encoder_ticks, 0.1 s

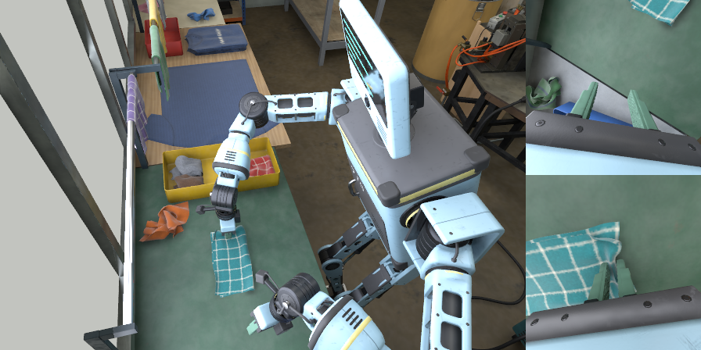R joints 108 22 -113 85 88 -65 67, 518 -107 13, 1 1 -100, -4 -100 -1, 13. L joints 108 64 -90 122 70 -73 -15, 486 277 163, 37 -8 -93, -91 -25 -34, 49. Torso joints 445. Base. Camera 564 574 1086, -16 -64 -75, -97 22 2
3279,2293,768,3016,3048,1304,2813,13,3275,2778,1027,3441,2844,1217,1876,49,445,0,0,2048

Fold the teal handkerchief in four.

3275,2284,768,3009,3046,1305,2815,7,3276,2778,1028,3440,2844,1217,1875,49,445,0,0,2048
